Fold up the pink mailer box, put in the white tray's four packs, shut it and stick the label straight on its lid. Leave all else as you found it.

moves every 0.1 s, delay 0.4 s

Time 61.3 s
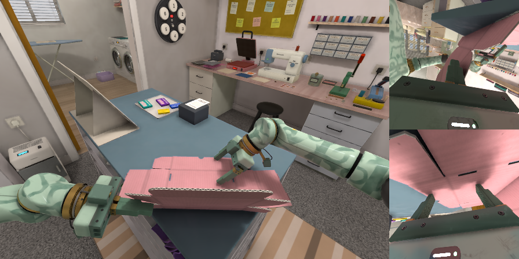C534 R528610349437578502497500400099e609564291 L480587295596527499501500600000e377549256 E500535

R495493489516466481500 L482490554499500535500e512475533
R493496489515464481500 L493492561500500533500e521469544
R492497489513463482500 L498496563500500530500e529470546
R491500487506461487500 L505504561500500525500e533477542
R490504485498459491500 L510510561500499521500e537483539
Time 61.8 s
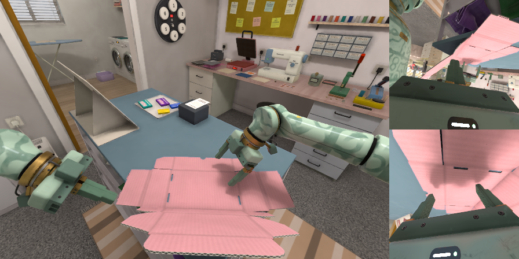C534 R530602341458591497539515409099e609552294 L461584308569572498503500600000e379538259 E500535

R490506485493458493500 L513514561501499519500
R490506484493460494500 L513514557501500517500
R489509482494466495500 L510512546501500514500
R489513481495475496500 L507508533501499510500
R489517480497486498500 L504505519
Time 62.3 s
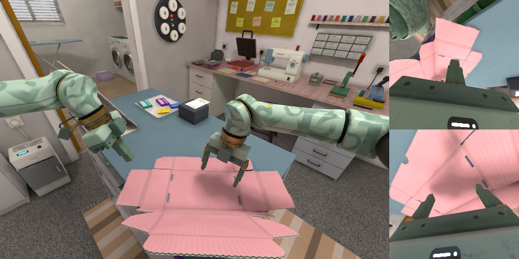C534 R524602333485598484592508461099e594542300 L464585339532595499502501600000e404526288 E500535

R490517479 L502503509500500502500
R494513478 L501502504500500501500
R498506478
R500503478
R500502478
